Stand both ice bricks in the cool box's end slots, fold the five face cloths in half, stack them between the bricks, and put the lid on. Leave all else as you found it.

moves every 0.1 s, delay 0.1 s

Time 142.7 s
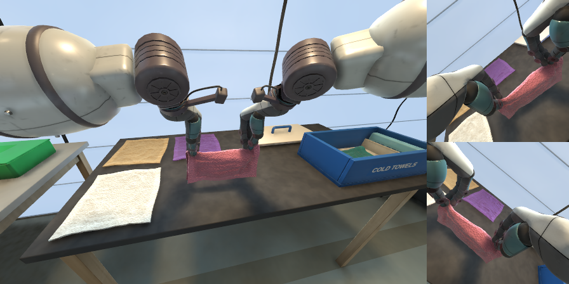C529 R531559351500600500469500595000t521557649i532566653m506568653e641484276 L486559343500600500499500400000t522449652i529428654m506431652e373520284 E489529

R527497493500499500500 L529496491500499500500e523489515
R526497493500498500500 L527497491500499500500
R526496493 L527495492500499500500
R525496493 L527497491500499500500
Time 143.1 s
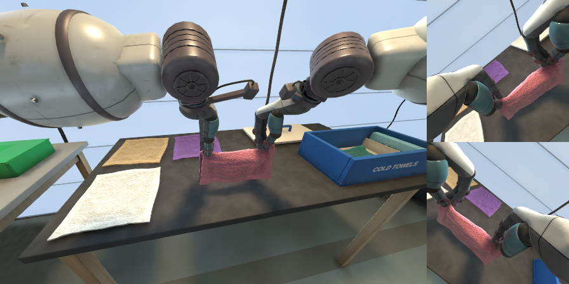C529 R543557347499600500467500594000t521557649i532566653m506568653e654496266 L499556339500600500502500400000t522449652i529428654m506431652e385514291 E489529

R521497494499499499500 L522498493500499500500
R515498496 L516498495500499500500
R507499498 L508499498
hold
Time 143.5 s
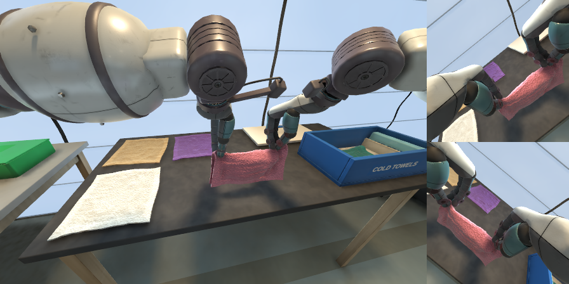C529 R550556345500600500466500594000t521557649i532566653m506568653e658502262 L506556337500600500503500400000t522449652i529428654m506431652e391512295 E489529

hold
hold
hold
hold
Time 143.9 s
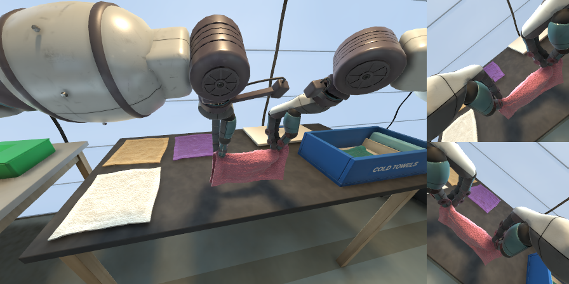C529 R550556345500600499466501594000t521557649i532566653m506568653e659502262 L506556337500600500503500400000t522449652i529428654m506431652e392512295 E489529

hold
hold
B500499500
B500497500
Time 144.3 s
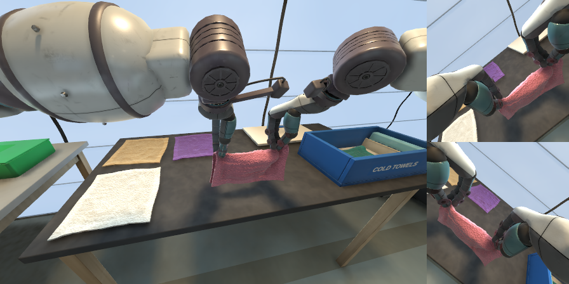C529 R550556345500600499466501594000t521557649i532566653m506568653e659502262 L506556337500600500503500400000t522449652i529428654m506431652e392512295 E489529

B499495500
B499492500
R501500500 L501499499 B498489500
B498486500
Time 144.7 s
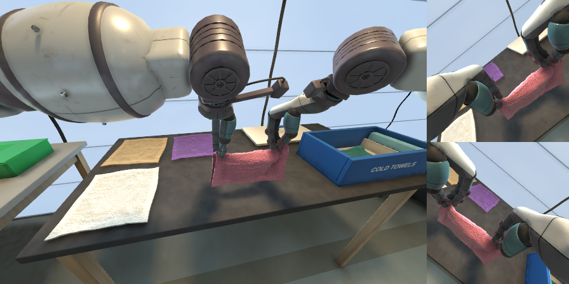C529 R550556345500600499466501594000t521557649i532566653m506568653e659502262 L506556337500600500503500400000t522449652i529428654m506431652e392512295 E489529

L501500500 B497484500
B497482500
B497479500
B497477500
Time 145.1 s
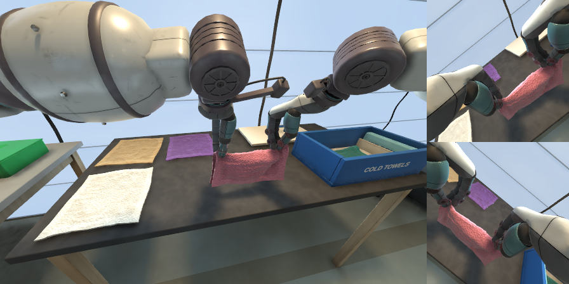C529 R550556345500600499466501594000t521557649i532566653m506568653e659502262 L506556336500600500503500400000t522449652i529428654m506431652e392512295 E489529

B496474500
B495472500
B495470500
B495469500
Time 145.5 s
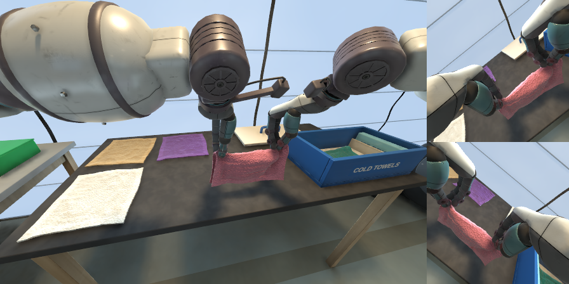C529 R550556345500600499466501594000t521557649i532566653m506568653e659502262 L506556336500600500503500400000t522449652i529428654m506431652e392512295 E489529

B495467500
B495465500
B495463500
B494462500
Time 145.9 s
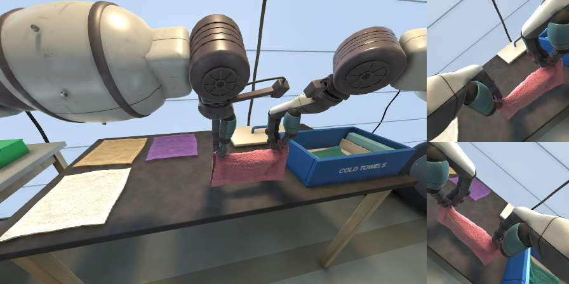C529 R550556345500600499466501594000t521557649i532566653m506568653e657502262 L506556336500600500503500400000t522449652i529428654m506431652e390512295 E489529

B494461500
B494460500
B494459500
B493459500
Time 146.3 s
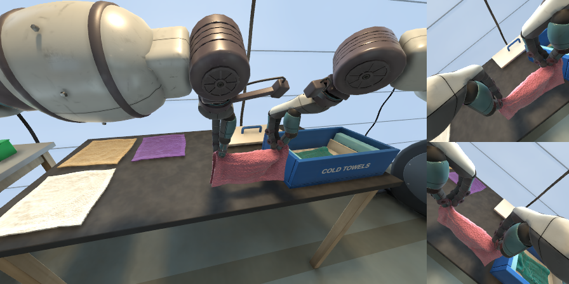C529 R550556345500600499466501594000t521557649i532566653m506568653e657502262 L506556337500600500503500400000t522449652i529428654m506431652e390512295 E489529

B493458500
B493457500
B494457500
B494457500
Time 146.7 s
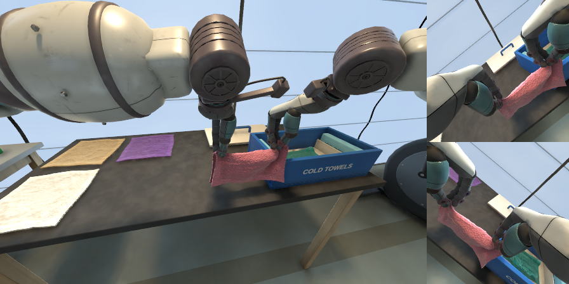C529 R550556345500600500466501594000t521557649i532566653m506568653e659502262 L506556337500600500503500400000t522449652i529428654m506431652e392512295 E489529

B494457500
B493458500
B493458500
B493459500
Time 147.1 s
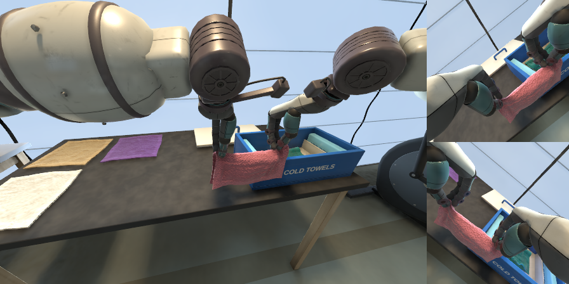C529 R550556345500600499466501594000t521557649i532566653m506568653e656502262 L506556336500600500503500400000t522449652i529428654m506431652e389512295 E489529

B494459500
B494460499
B494461500
B494463500
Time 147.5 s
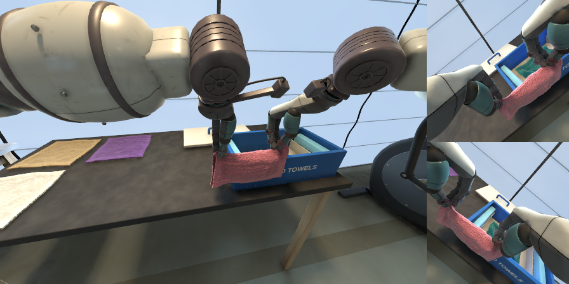C529 R550556345500600499466501594000t521557649i532566653m506568653e659502262 L506556336500600500503500400000t522449652i529428654m506431652e391512295 E489529

B495465500
B495466500
B495467500
B495469500
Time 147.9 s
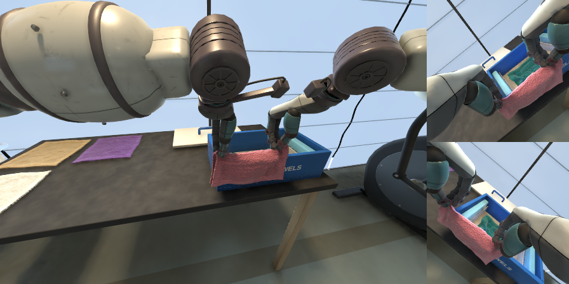C529 R550556345500600499466501594000t521557649i532566653m506568653e657502262 L506556336500600500503500400000t522449652i529428654m506431652e390512295 E489529

B496471500
B496474500
B496476500
B496478500
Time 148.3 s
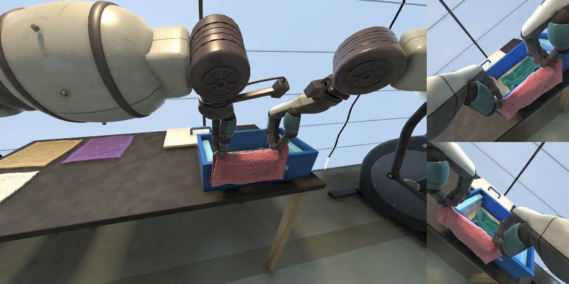C529 R550556345500600499466501594000t521557649i532566653m506568653e657502262 L506556336500600500503500400000t522449652i529428654m506431652e390512295 E489529

B497480500
B498482500
B498485500
B498488500
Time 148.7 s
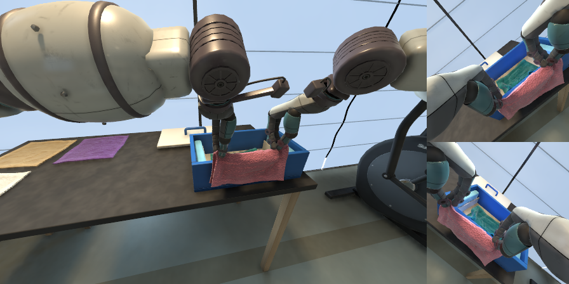C529 R550556345500600499466501594000t521557649i532566653m506568653e658502262 L506556337500600500503500400000t522449652i529428654m506431652e391512295 E489529

B498491500
R499499499501500500500 B499493500
B499496500
hold
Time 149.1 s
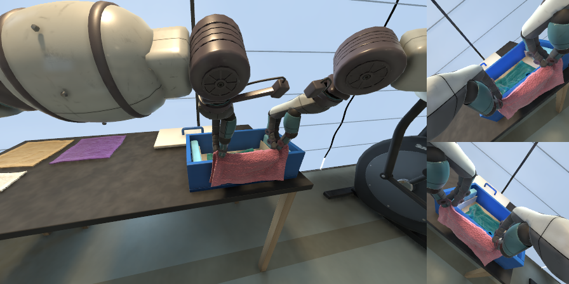C529 R550556345500600500466500594000t521557649i532566653m506568653e659503262 L506556336500600500503500400000t522449652i529428654m506431652e391512295 E489529

hold
R499500500
hold
hold
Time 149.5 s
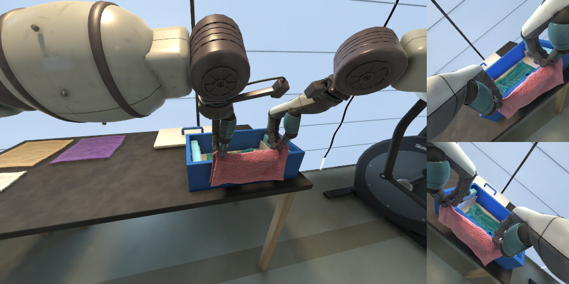C529 R550556345500600500466500594000t521557649i532566653m506568653e659502262 L506556337500600500503500400000t522449652i529428654m506431652e392512295 E489529

hold
hold
hold
hold
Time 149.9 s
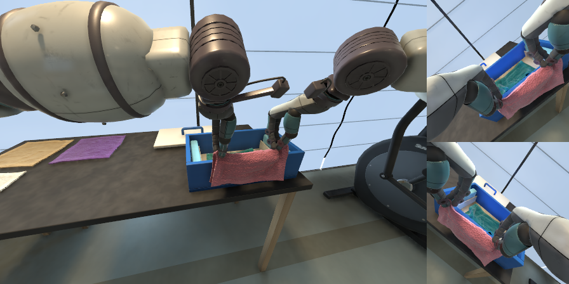C529 R550556345500600500466500594000t521557649i532566653m506568653e659503262 L506556336500600500503500400000t522449652i529428654m506431652e392512295 E489529

hold
hold
hold
hold
hold
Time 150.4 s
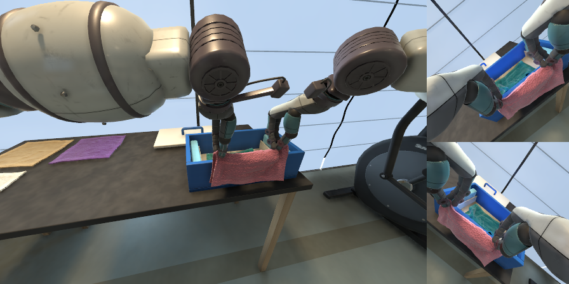C529 R550556345500600500466500594000t521557649i532566653m506568653e659503262 L506556336500600500503500400000t522449652i529428654m506431652e392512295 E489529

hold
R501500503 L501500503
R502501507 L502501507
R503502511 L503502511
R503502514500501500500 L503503514500501500500
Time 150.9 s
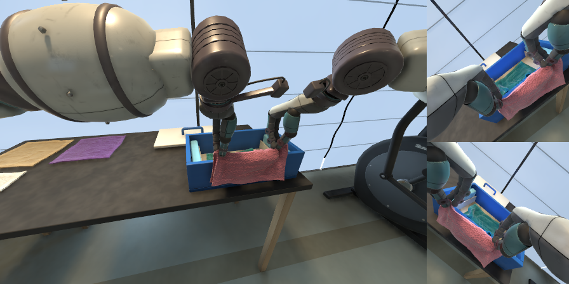C529 R550556348500600500466500594000t521557649i532566653m506568653e658502263 L507556339500600500503500400000t522449652i529428654m506431652e393513296 E489529

R504503515 L502503516
R503503515 L502503516
R503504515500501500500 L502504516
R502504515 L502504516500501500500
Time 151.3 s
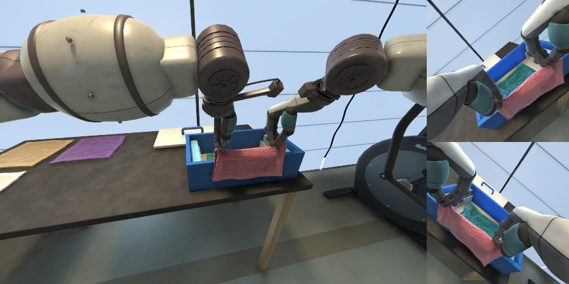C529 R552558354500600500467500594000t521557649i532566653m506568653e657501265 L508557345500600500502500400000t522449652i529428654m506431652e394515298 E489529

R501505515 L501505516e502503502
R500504515501501500500 L500505515501501500500e501501501
R499505515502501500500 L499505515
R498504515 L499504515502501500500
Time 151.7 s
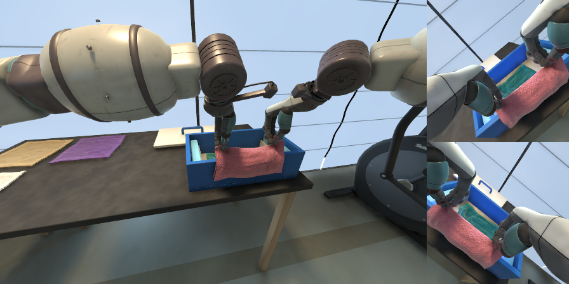C529 R552560360500600501468499595000t521557649i532566653m506568653e654498268 L508559352500600500500500400000t522449652i529428654m506431652e395516298 E489529

R498508513503500501500 L498508514502500500500
R498508513504500501500 L497508514503500500500
R498509513504500501500 L497509513504500501500
R497508512503500501500 L498509512504500501500
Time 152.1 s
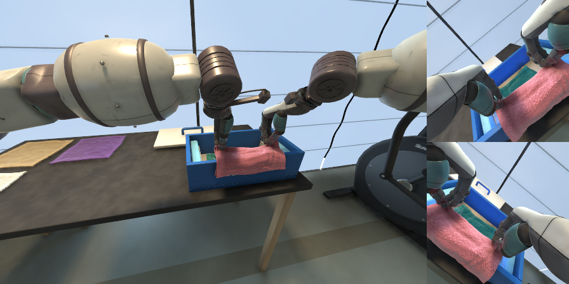C529 R551563366499600505468495595000t521557649i532566653m506568653e653498270 L507563358499600503500503400000t522449652i529428654m506431652e395519299 E489529

R497508512503500501500 L498509512504500500500
R498509512504500500500 L498509513504500500500
R498509512504500501500 L497509513504500501500e499502500
R498510512503500501500 L498509513503500501500
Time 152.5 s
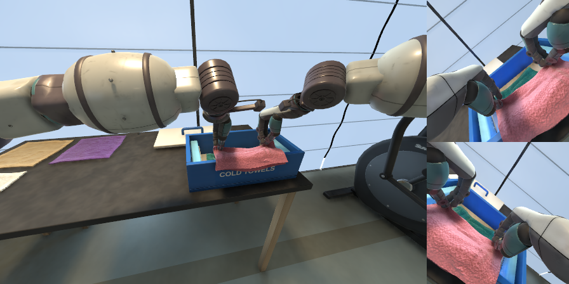C529 R550566371499600509469491594000t521557649i532566653m506568653e652498273 L506566363498600509500509400000t522449652i529428654m506430652e395521300 E489529

R498509512503500501500 L498509512503500501500
R498509512504500500500 L498510512504500500500
R498510512504500501500 L497511512504500500500
R498510512504500501500 L497510512504500500500
